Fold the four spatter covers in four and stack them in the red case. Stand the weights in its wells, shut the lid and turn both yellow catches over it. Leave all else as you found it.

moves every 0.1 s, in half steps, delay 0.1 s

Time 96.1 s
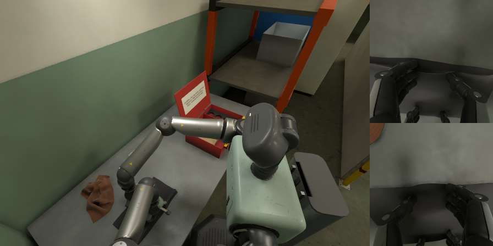C543 R426748354502600501552498585059t500461645i523538646m500538647r477537647e477635391 L457748335498600502447501415060t500540645i523462647m500462646r477462646e456642269

Rt500499500 L502506499
hold
R503506501
hold
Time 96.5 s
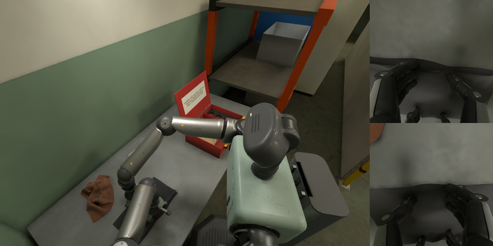C543 R426748354502600500552499585059t500461645i523538646m500538647r477537647e477635391 L457748335498600502447501415060t500539645i523462647m500462647r477462646e456642269

Rt500498500 L500502500
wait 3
R503504501500500500500t500503500i500497500m500497500r500496500 Lt500497500i500503500m500503500r500503500
Rt500505500i500495500m500495500r500495500 L502504499498500501500t500495500i500505500m500505500r500505500
R503506501498502501500
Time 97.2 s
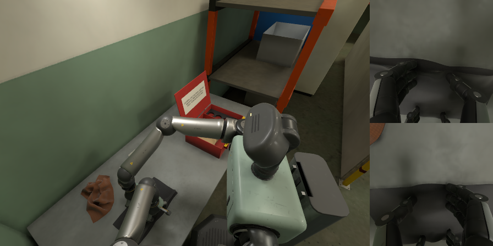C543 R426748354502600500552499585057t500462644i523536646m500537646r477535647e477635392 L457748335498600502447500415057t500538645i523463646m500464647r477464646e456642270

Rt500505500i500495500m500495500r500495500 Lt500495500i500505500m500505500r500505500
R504506500500500500500t500504500i500495500m500495500r500495500 Lt500495500i500505500m500505500r500505500
Rt500505500i500495500m500495500r500495499 Lt500495500i500505500m500505500r500505500
Ri500495500m500495500r500495499 Lt500495500i500505500m500505500r500505500
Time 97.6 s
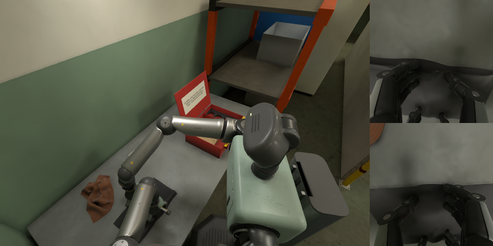C543 R426748354501600500553500585048t500466644i523532646m500532646r477530647e477635392 L457748335498600501447500415049t500534645i523467646m500468646r477469647e456642270

R503504501t500504500i500495500m500496500r500495500 L500506500t500495500m500505500r500505500
Rt500504500m500496500 Lt500495500i500504500m500505500r500505500
R503506501t500504500i500496500m500496500r500496500 L502504499t500495500i500504500m500505500r500505500
Rt500504500i500496500m500496500r500495500 Lt500495500i500504500m500505500r500505500
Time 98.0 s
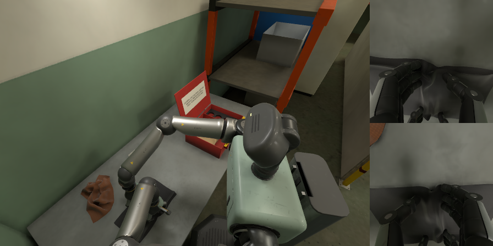C543 R426748354501600499553500585042t500469645i523527646m500528646r477526647e477635392 L457748335498600501447500415040t500531645i523472646m500473646r477475647e456642270

Rt500504500i500496500m500496500r500495500 L502504499t500495500i500504500m500505500r500505500
Rt500504500i500496500m500496500r500495500 Lt500495500i500504500m500505500r500505500
Rt500504500i500496500m500496500r500495500 Lt500495500i500504500m500505500r500505500
Rt500504500i500496500m500496500r500495500 Lt500495500i500504500m500505500r500505500
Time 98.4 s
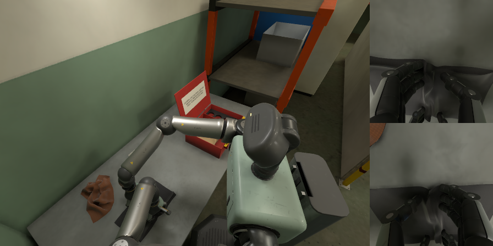C543 R426748354501600499553500585035t500472645i523523646m500524646r477521646e477635392 L457748335498600501447500415031t500526645i523476646m500478646r477480647e456642270

Rt500504500i500496500r500495500 Lt500495500m500504500r500505500
Rt500504500i500496500m500496500r500495500 Lt500495500i500503501m500504500r500505500
Rt500504501i500496501m500497501r500495500 Li500503501m500504500r500505500
Ri500496501m500497501r500495500 L502506499t500496500i500504500m500504500r500505500
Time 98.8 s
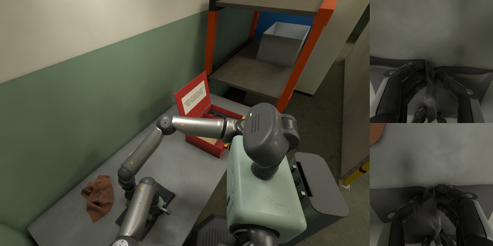C543 R426748354501600499553500585027t500475644i523519646m500520646r477516647e477635392 L457748335498600501447500415022t500522645i523479646m500482646r477485647e456642270

Rt500504501i500496501m500497501r500495500 Lt500496500i500504500m500504500r500505500
Rt500505500i500495500m500495500r500495500 L502504499t500496500i500504500m500504500r500505500
Rt500506500i500495500m500495500r500494500 Lt500496500i500504500m500504500r500505499
R505506502t500506500i500495500m500495500r500494500 Lt500496500i500504500m500504500r500506499
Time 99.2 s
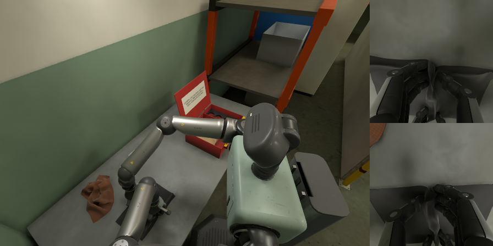C543 R426748354501600499553500585020t500478645i523514647m500516647r477512647e477635392 L457748336498600501447500415015t500519645i523484646m500486646r477490647e456642270

Rt500506500i500495500m500495500r500494500 L502506499t500496500i500504500m500504500
Rt500500499i500495500m500495500r500493499 Lt500496500m500504500r500505500
R503506501i500495500m500494500r500492499 L502504499t500496500i500504500m500505500r500504500
Ri500495500m500494500r500492499 Lt500498500r500505500
